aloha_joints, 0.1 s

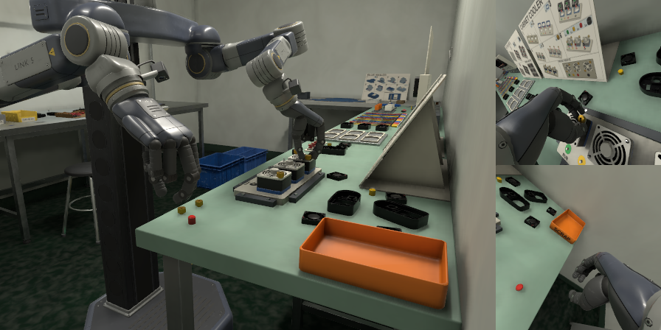R joints 91 76 -77 105 73 -70 11, 449 -416 99, 0 0 -100, 100 -1 0, 23, tips 15 28 125, 23 66 126, 6 66 125, -10 40 66, -21 39 59. L joints 3 102 -108 83 74 -96 127, 511 32 70, 1 0 -100, -67 -74 0, 17, tips 15 -31 125, 24 -63 126, 6 -63 126, -10 -41 66, -21 -39 60. Torso joints 476. Base. Camera 774 -791 267, -45 85 -26, 88 47 0
[0.051, 1.777, -1.881, 1.453, 1.291, -1.674, 2.220, 0.18, 0.015, -0.031, 0.125, 0.024, -0.063, 0.126, 0.006, -0.063, 0.126, -0.010, -0.041, 0.066, -0.021, -0.039, 0.060, 1.594, 1.331, -1.338, 1.826, 1.273, -1.216, 0.191, 0.24, 0.015, 0.028, 0.125, 0.023, 0.066, 0.126, 0.006, 0.066, 0.125, -0.010, 0.040, 0.066, -0.021, 0.039, 0.059, 0.476, 0.000, 0.000, 0.000]

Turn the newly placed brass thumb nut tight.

[0.049, 1.776, -1.881, 1.450, 1.292, -1.674, 2.218, 0.07, 0.015, -0.036, 0.125, 0.024, -0.057, 0.126, 0.006, -0.057, 0.126, -0.010, -0.041, 0.066, -0.021, -0.039, 0.060, 1.594, 1.331, -1.338, 1.824, 1.274, -1.215, 0.189, 0.24, 0.014, 0.028, 0.124, 0.023, 0.066, 0.126, 0.006, 0.065, 0.125, -0.010, 0.040, 0.066, -0.021, 0.039, 0.059, 0.476, 0.000, 0.000, 0.000]
